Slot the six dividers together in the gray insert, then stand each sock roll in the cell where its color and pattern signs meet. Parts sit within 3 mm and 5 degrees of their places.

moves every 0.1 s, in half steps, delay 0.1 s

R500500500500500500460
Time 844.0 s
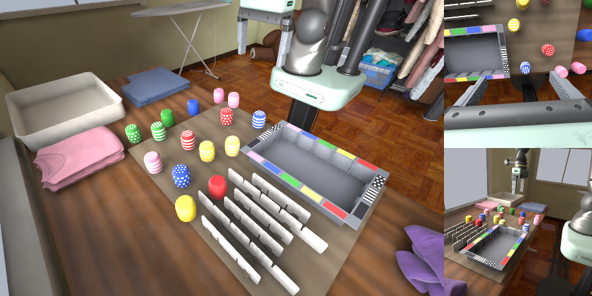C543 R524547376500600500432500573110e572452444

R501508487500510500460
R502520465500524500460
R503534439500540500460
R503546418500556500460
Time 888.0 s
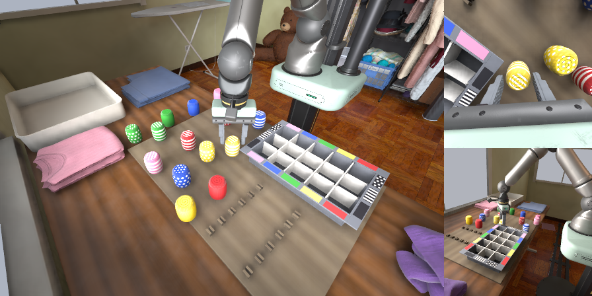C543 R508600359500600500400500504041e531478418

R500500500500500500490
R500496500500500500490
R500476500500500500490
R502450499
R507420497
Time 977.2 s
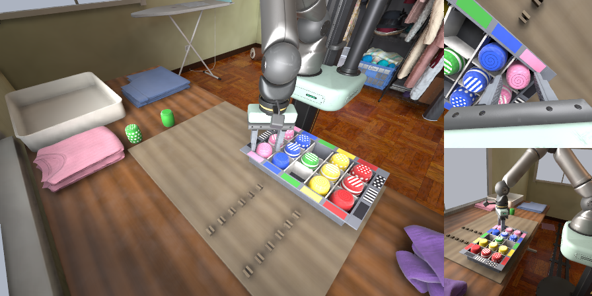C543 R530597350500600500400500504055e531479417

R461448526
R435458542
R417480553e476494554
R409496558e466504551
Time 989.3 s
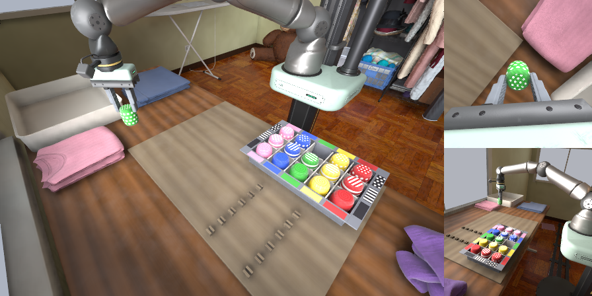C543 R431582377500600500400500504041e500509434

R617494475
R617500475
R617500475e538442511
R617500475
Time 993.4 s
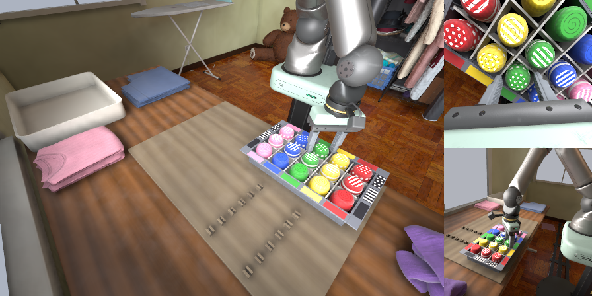C543 R569599348500600500400500504055e548475406

R499432498e500474539
R497404497
R492390495
R489386489
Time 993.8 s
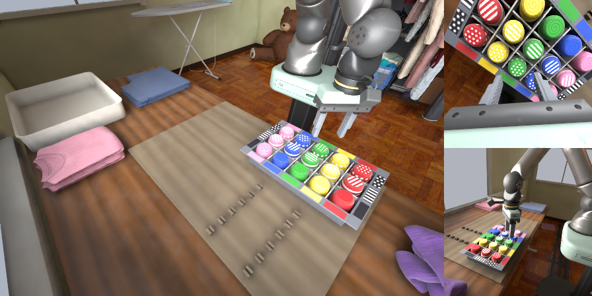C543 R568582347500600499400500504055e550469415

R487402488502500499525
R490430491
R493460494
R497484497
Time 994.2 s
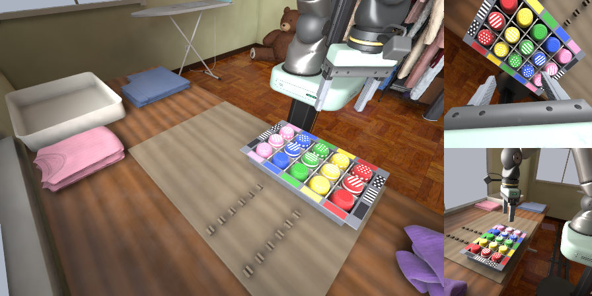C543 R566563345500600500400500504080e554462424

hold
hold
hold
hold
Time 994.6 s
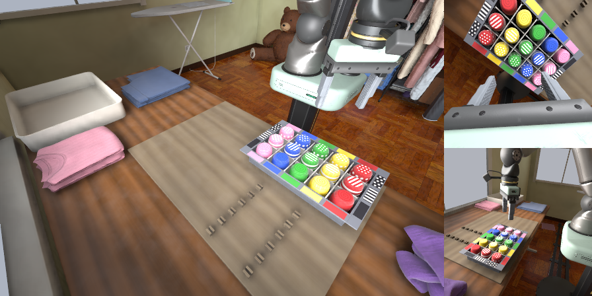C543 R566562345500600500400500504080e554462425

hold
hold
hold
hold
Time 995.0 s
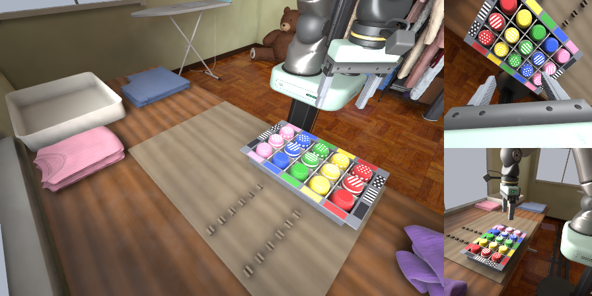C543 R566562345500600500400500504080e554462425

done
